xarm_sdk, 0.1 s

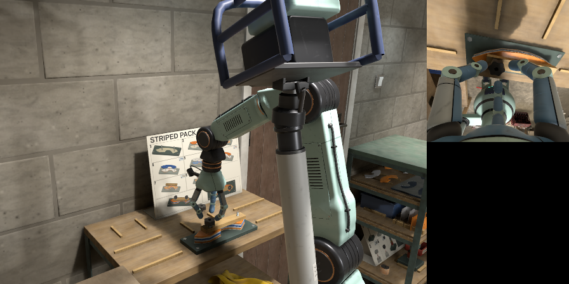R 370 -14 946, 2 0 -100, -48 -88 -1, 43, tips 0 -29 147, 26 15 146, -25 15 146. Base. Camera -340 767 1480, 64 -72 -27, -74 -67 2
arm.set_servo_cartesian([370.0, -14.2, 945.8, -179.6, -1.0, -28.6])
arm.set_gripper_position(259)
arm.move_thumb(0.0, -29.5, 146.5)
arm.move_index(26.0, 14.8, 146.5)
arm.move_middle(-25.2, 15.4, 146.4)
base.move(0.0, 0.0, 0.0)

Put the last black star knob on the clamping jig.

arm.set_servo_cartesian([387.3, -28.1, 961.9, -178.4, -9.4, -18.2])
arm.move_thumb(0.0, -30.0, 146.5)
arm.move_index(26.5, 14.9, 146.3)
arm.move_middle(-25.6, 15.2, 146.3)
